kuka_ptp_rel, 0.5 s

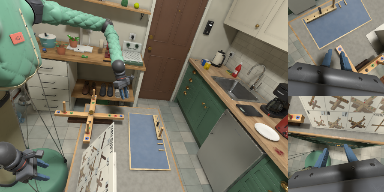R joints -49 37 22 141 -135 61 -10, 365 -416 136, 48 22 -85, 42 -91 0, 50. L joints 77 47 -100 121 -126 59 43, 674 85 219, 33 -28 -90, -64 -77 0, 26. Torso joints 928. Camera 613 -803 872, 17 81 -57, 98 -6 21

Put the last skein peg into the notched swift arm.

R: PTP_REL {A1 -0.14, A2 -0.09, A3 0.03, A4 0.07, A5 -0.07, A6 -0.09, A7 -0.06}
L: PTP_REL {A1 -0.15, A2 -10.01, A3 1.86, A4 -15.47, A5 3.77, A6 -1.43, A7 -1.56}
